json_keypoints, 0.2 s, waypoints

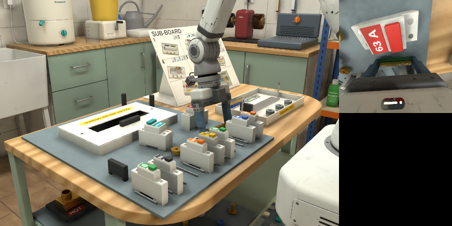R 440 -44 25, -26 5 -96, -20 -98 0, 89. Base. Camera -10 674 373, 62 -71 -34, -76 -65 -1
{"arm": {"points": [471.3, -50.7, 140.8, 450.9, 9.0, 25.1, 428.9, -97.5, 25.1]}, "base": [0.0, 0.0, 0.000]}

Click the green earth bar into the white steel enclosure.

{"arm": {"points": [471.2, -50.7, 153.9, 450.0, 4.1, 38.2, 429.9, -92.7, 38.2]}, "base": [0.0, -0.1, 0.000]}
